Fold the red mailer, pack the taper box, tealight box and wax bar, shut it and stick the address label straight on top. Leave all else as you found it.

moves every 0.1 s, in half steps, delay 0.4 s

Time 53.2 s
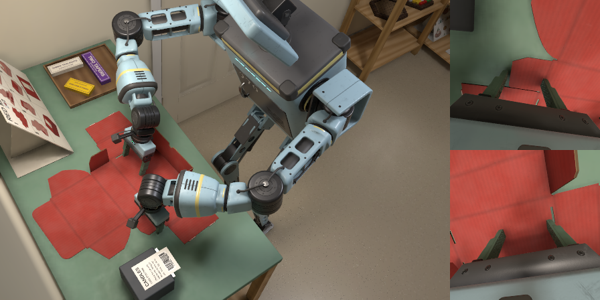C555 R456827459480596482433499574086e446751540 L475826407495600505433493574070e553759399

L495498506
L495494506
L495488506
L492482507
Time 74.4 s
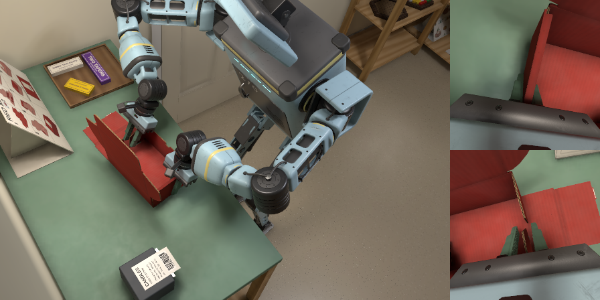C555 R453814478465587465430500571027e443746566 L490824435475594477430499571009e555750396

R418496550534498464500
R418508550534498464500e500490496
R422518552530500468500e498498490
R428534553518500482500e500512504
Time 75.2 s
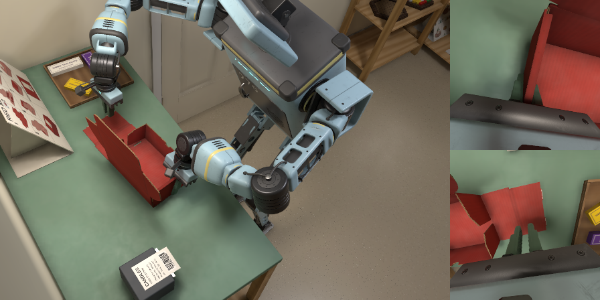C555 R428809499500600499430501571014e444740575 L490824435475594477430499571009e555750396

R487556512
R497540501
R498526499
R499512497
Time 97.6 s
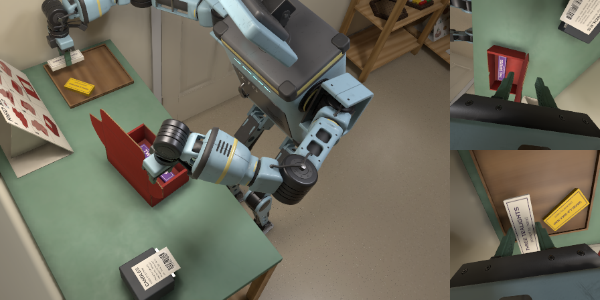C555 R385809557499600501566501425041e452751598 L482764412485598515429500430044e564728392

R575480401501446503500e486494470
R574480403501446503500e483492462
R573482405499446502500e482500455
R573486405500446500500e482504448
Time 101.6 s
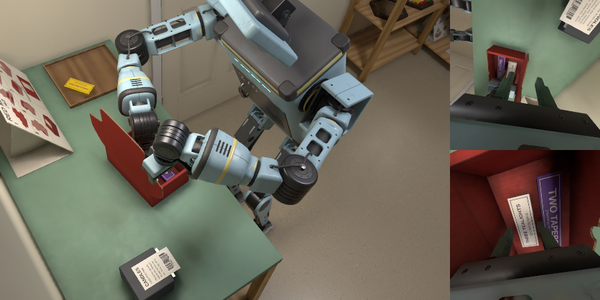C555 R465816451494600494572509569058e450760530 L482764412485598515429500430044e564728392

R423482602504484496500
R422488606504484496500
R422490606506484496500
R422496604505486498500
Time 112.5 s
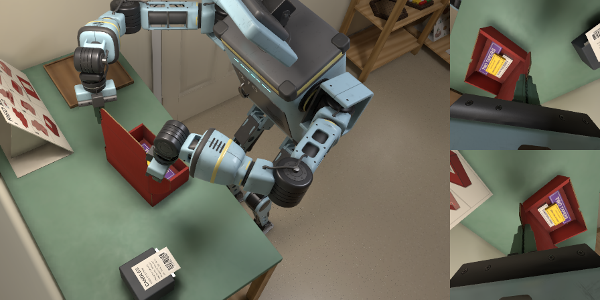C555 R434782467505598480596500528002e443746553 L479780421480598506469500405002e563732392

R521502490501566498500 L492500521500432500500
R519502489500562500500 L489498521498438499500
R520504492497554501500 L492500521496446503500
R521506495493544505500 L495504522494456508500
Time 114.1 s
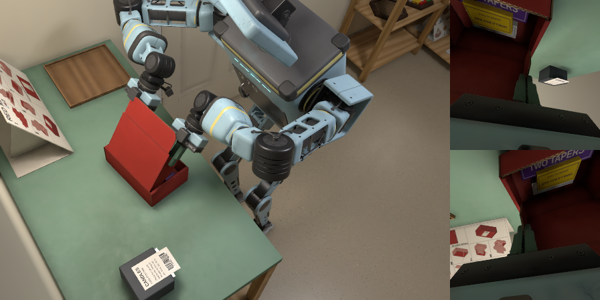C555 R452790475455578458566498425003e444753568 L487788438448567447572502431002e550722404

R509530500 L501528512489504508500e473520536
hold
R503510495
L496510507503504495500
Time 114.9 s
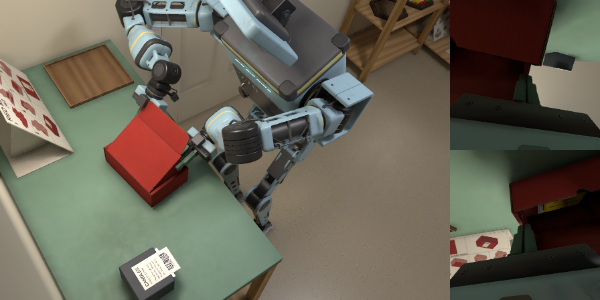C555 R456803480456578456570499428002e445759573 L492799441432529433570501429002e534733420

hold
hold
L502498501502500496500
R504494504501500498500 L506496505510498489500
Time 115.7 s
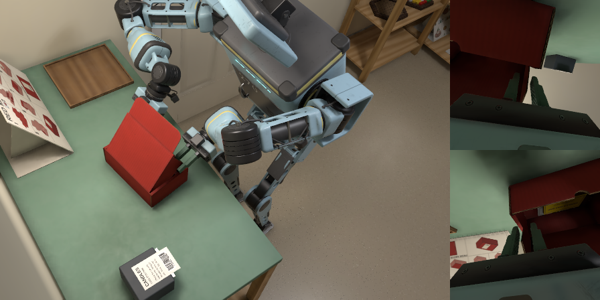C555 R457804479457581459569500428024e444759571 L491800442432531434569500428024e534733420

R510472555520478501540 L544478520537504454476
R483476556524458514540 L552478495517526448500
R459478549527438527540 L552482464500550446500
R457476523526436524539 L533488443498560456500e607454435
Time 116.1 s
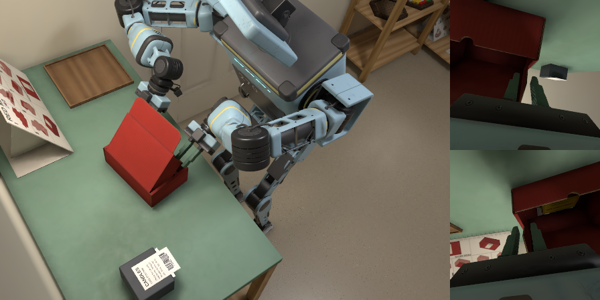C555 R460799483460583461569500428028e444756572 L495797446440555442570501429024e540729413

R467474494526442515500 L512496437504562471500e616474435
R474474480526448511500 L496500437511560479500e610500442
R481476475522452509500 L485504441514554485500
R483478476520456510500 L478504446517550488500
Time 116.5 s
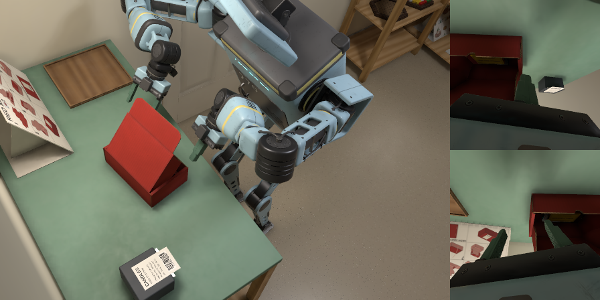C555 R457793495462585464586519453086e447750585 L506792445457581460553487416000e556720400

R482476478520458510500e492478471 L474504449516550490500
R480476477521458508500e493476470 L468506452517550493500
R481476475521456508500e493482470 L465510453519548494500
R480474472521454511500e493480465 L458512454519546498500e498554486
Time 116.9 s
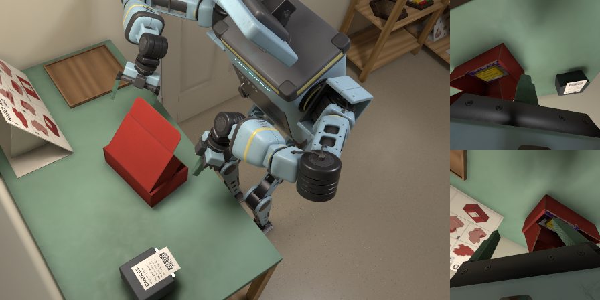C555 R451788492468588466595532496110e446745585 L506792432459590484509487401000e579718388

R477470470525446513500e494474454 L442518455523546507500
R477468470526446511500 L428524457526544515500
R487482482517468506500 L424526464525542517500
L426526474524538514500
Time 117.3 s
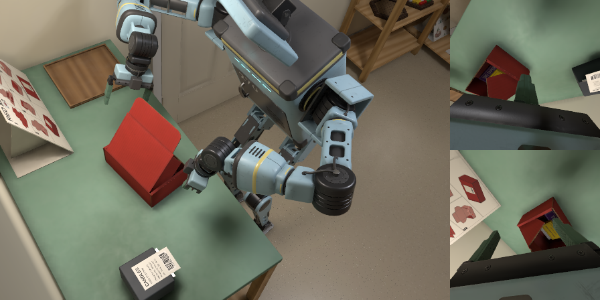C555 R447783487473591470588536532110e445741578 L499793421464593511473501404000e587725384

L428528495520530513500
L431534517513520509500
L434538538506510505500
L441538555
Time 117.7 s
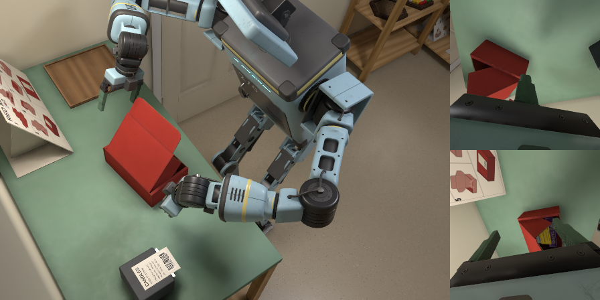C555 R443777481475594477568534565110e444736569 L483798410466584543439515422000e575745385

L456530556497500501500
L468522549
L479514541
L488510532
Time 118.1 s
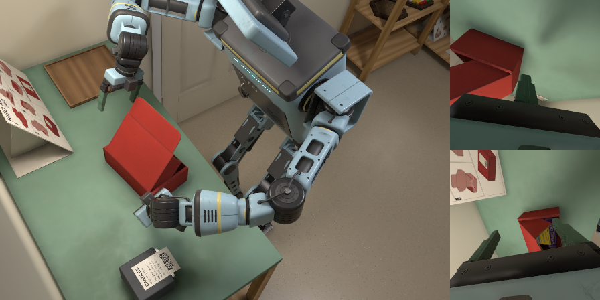C555 R443777481475594477568534565110e444736570 L468806415468577555429519432000e560754393

L493506519
hold
L500500500
hold
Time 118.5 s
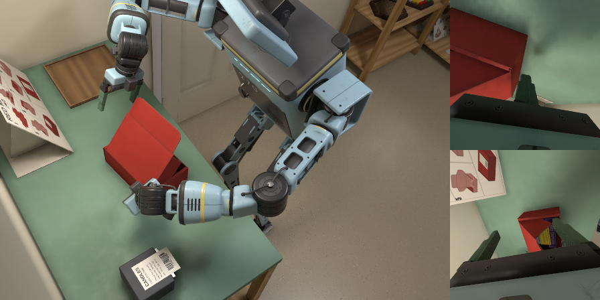C555 R443777481475594477568534565110e444736570 L462810425468578554429518432000e555756397

hold
hold
hold
L503498499
hold
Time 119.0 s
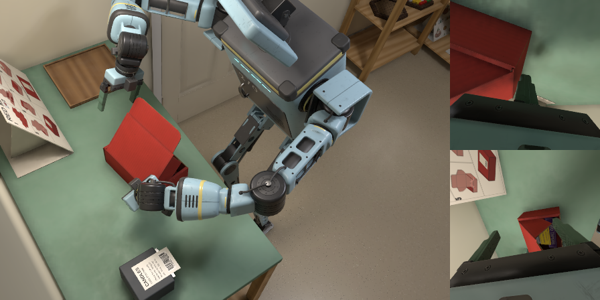C555 R443777481475594477568534565110e444736570 L461811427467578554429518432000e554756397

L501500498
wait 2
R531508469496496503500 L503500504500498500500
R565516439495492506500 L505500507500494500500
R578512425 L507500504
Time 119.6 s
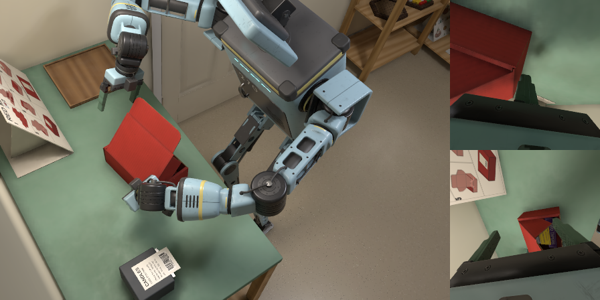C555 R443777481475594477568534565110e444736570 L461811427467578554429518432000e555756397

R577504423
R577500423e513486399
R576500424e520486398
R572500429e525490407 Le498494499
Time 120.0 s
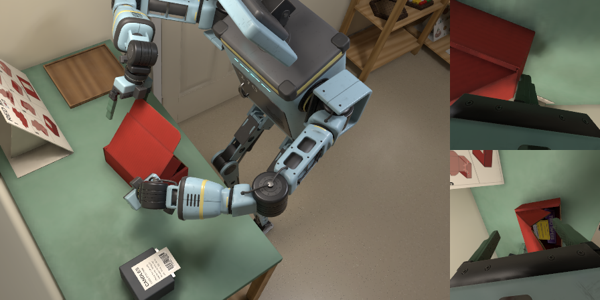C555 R452779473474593474565537566110e443737563 L462811428466578553431518430000e556755396

R565502434e527496415
R540502453e522496444
R514510473
R497508485
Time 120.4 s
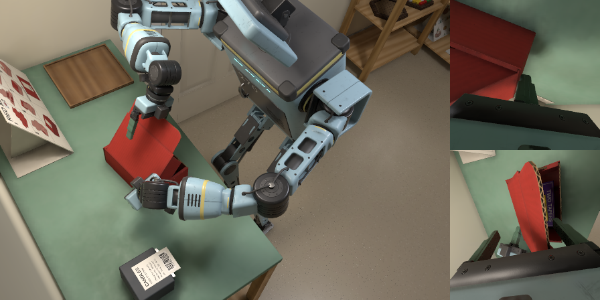C555 R471780454474593474565537566110e447734536 L462811428466578553431518430000e556755396

R493514492 L499502502
R502530501496500503500
R512548511493500505500
R510562512492500507500
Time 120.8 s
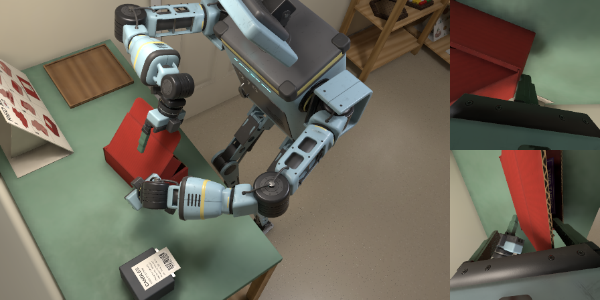C555 R476781446474593474565537566110e451734527 L462811428466578553431518430000e556754396

R500568504494500508500
R488564492491500509500
R476556481487502512500 L503502508503502499500
R473542477485502517500
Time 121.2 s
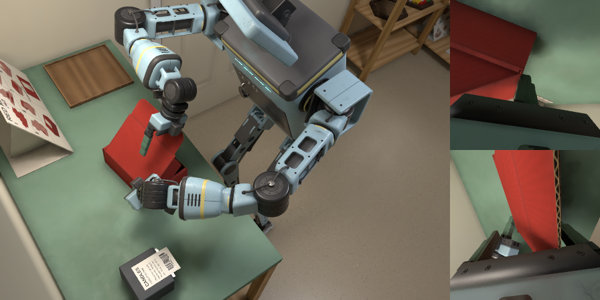C555 R478787448471591471564541565110e450737528 L462810427465578552431517429000e556754396

R472526477480500521500
R464510470472502528500
R460496468469504531500
R475476483482504518500
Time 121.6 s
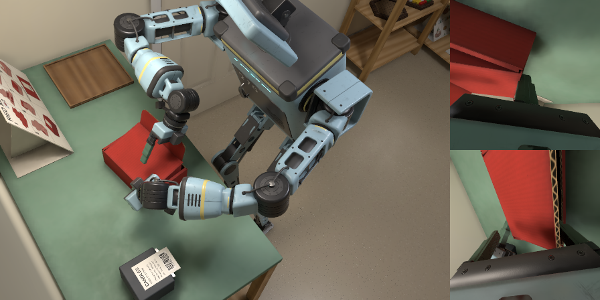C555 R477798447466587464561550562110e449744529 L461810427464578552431516429000e556754396

R493462501498506504500
R505454512507506495500e500464500
R513456518513504488500
R521454524517502484500
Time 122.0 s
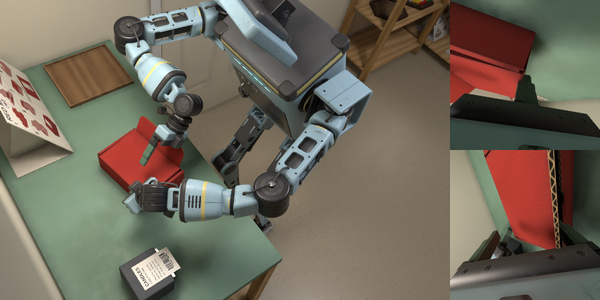C555 R475800445456576452552565555110e449747529 L460810423462578550433514427000e556754395

R526450529522502480500
R525432526531502471500
R520418519540500462500
R499424497540500462500
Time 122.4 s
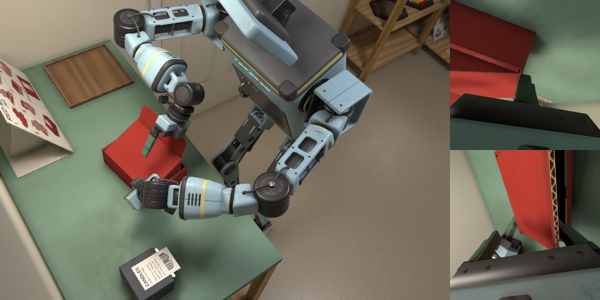C555 R478790448462583460558555560110e449740530 L462810427465578552431516429000e556754395

R479446476532500467500
R474484471524500474500
R477514475515500483500
R485520486
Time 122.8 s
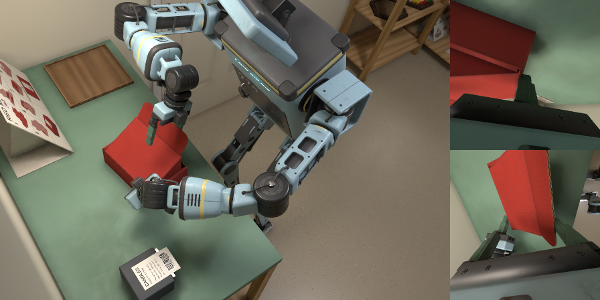C555 R482775453483597483568524569110e450732528 L462811428466578553431517430000e556754396

hold
R498502499499500502500
hold
hold
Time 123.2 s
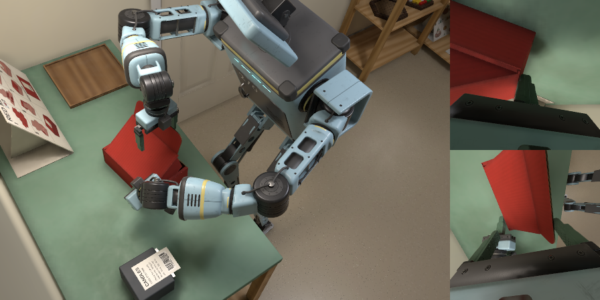C555 R477772447500600500570500571110e454732521 L462811428466578553431517430000e556755396

R502472501500498500500
R502448501e509458500
R494456490e513452497
R483478480e513474488
R475496474e511494483
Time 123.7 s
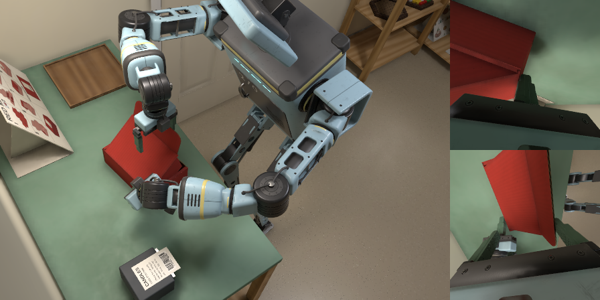C555 R477773447500600500570500572110e454732520 L462811428466578553431517430000e556755396

R475504474
R484506483
hold
R500500500499498502500
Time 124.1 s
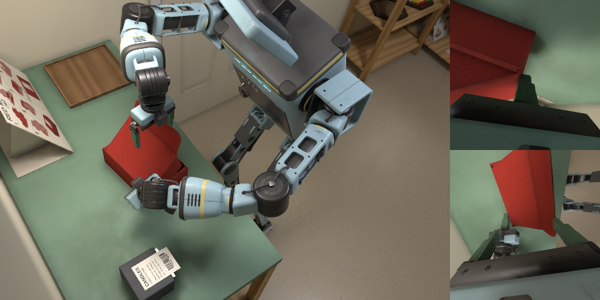C555 R474765444500600500569500572110e458725518 L462811428466578553431517430000e556754396

hold
R502504501
R504528504 L503500499500498500500
R508552511 L504500497500496500500
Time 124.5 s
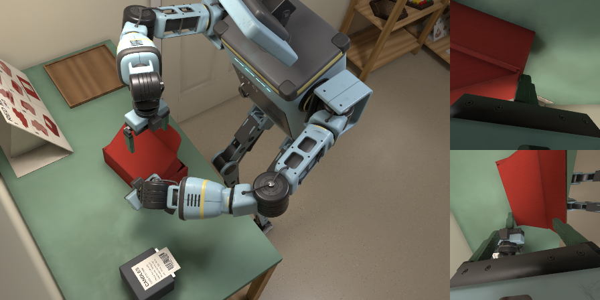C555 R472766442500600500569500572110e458725516 L462811428466578553431517430000e556754396

R521558524497500501500 L503500499
R533552537493500505500
R536550539491500509500
R532552534490500511500
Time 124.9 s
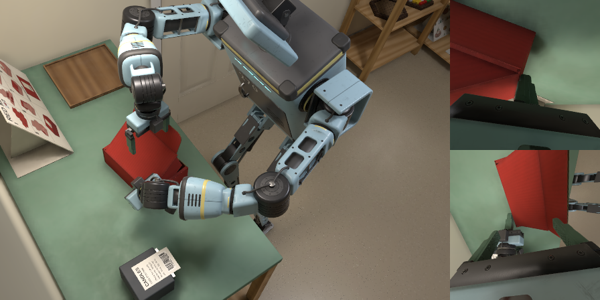C555 R472770442499600500569500573110e458726517 L462811428465578553432517429000e557754396

R528556530487500512500
R523558525487500512500
R517560520487500512500
R514562516487500512500
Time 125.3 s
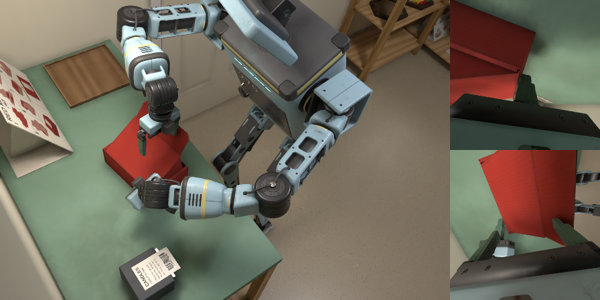C555 R479781450494600494568508572110e453732523 L462811428465578552432517429000e557754395

R510562512489500512500
R509560509489500512500
R506550505487500512500
R502540501487500513500
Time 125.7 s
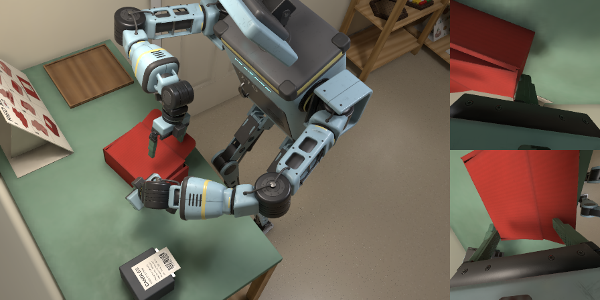C555 R484794455485598484567522571110e450737528 L462811428465577552432517429000e557754395

R497530496489500512500e498510499
R492522494491500509500e502506496
R483514485495500506500
R475508478
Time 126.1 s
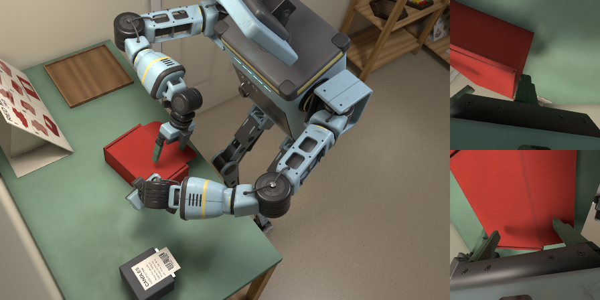C555 R486806456476594475565535568110e449744529 L462811428465578552432517429000e557754395

R477496479
R479482480499500502500
R482468482501502498500
R486462484504502497500
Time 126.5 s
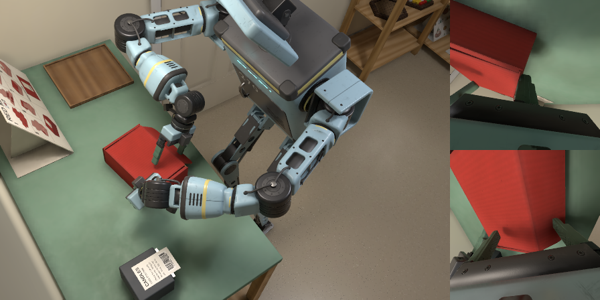C555 R484808455473592471563540567110e449745529 L462810427464578552432517428000e557754395

R486460484507500495500
R484462483509500491500
R484464483510500489500
R485470486509500491500
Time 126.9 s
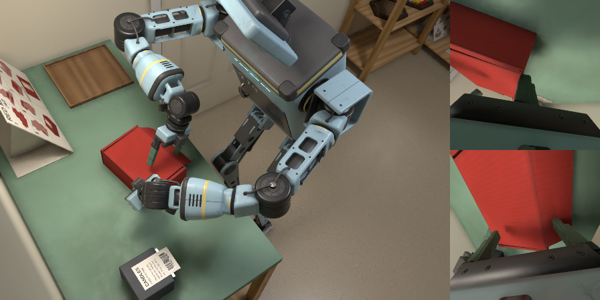C555 R482804452474593473564537567110e449743529 L462810427464578552432516428000e557754395

R491482491
R497494496501500498500
hold
hold
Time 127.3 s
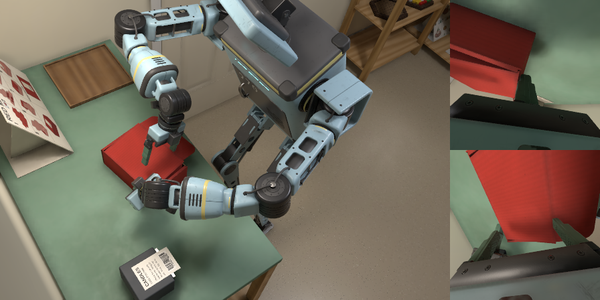C555 R478796448481596481566527570110e450739527 L462811428465578552432517429000e557754395

R528502525496500503500 L501500498500498500500
R555502550495498506500 L501500498500494500500
R565502562495498506500e495488513
R562504559495498506500
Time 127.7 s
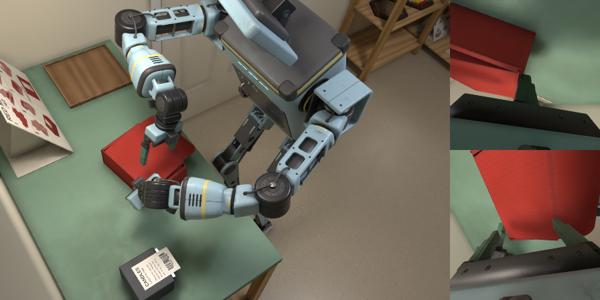C555 R477795448482597481566526570110e451738527 L462811428465578552432517429000e557754395

R549512545496498504500
R532524530496498503500
R507540504
R486546484
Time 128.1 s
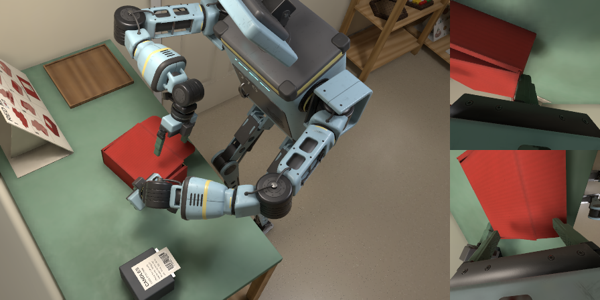C555 R489795458479595477564531570110e450737529 L463811428463578551434517427000e558754394

R480528477499500502500
R480502477
R482490482496500503500
R482486482496500504500
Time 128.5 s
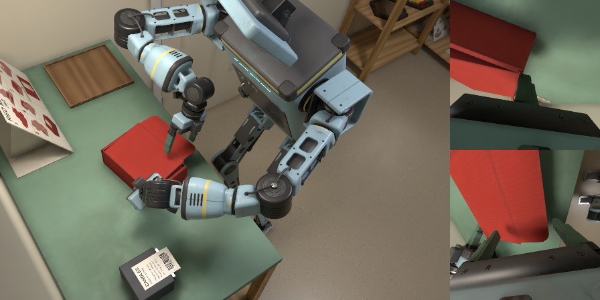C555 R494802462477594474563535570110e449739529 L463810428463578551434517427000e558754394

R480484481496502504500 L503500504
R478482478496502504500
R473486473
R471490469
